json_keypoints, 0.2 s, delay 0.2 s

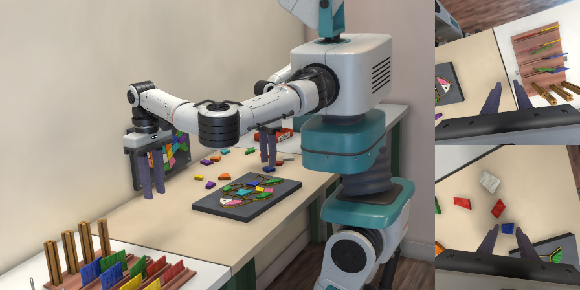R 400 -226 36, 0 1 -100, -82 57 1, 48. L 401 435 175, 0 0 -100, 16 99 0, 34. Base. Camera -524 1591 751, 50 -81 -30, -86 -51 -8
{"right": {"points": [400.1, -227.0, 155.9, 427.9, -244.9, 35.7, 372.3, -206.4, 36.1]}, "left": {"points": [401.2, 435.0, 295.0, 405.0, 461.8, 175.0, 396.2, 408.2, 175.0]}, "base": [0.0, 0.0, 0.000]}

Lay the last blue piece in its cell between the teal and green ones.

{"right": {"points": [400.0, -225.8, 150.8, 427.9, -244.8, 30.8, 372.2, -206.3, 30.8]}, "left": {"points": [401.1, 435.0, 295.0, 405.0, 461.7, 175.0, 396.2, 408.1, 175.1]}}
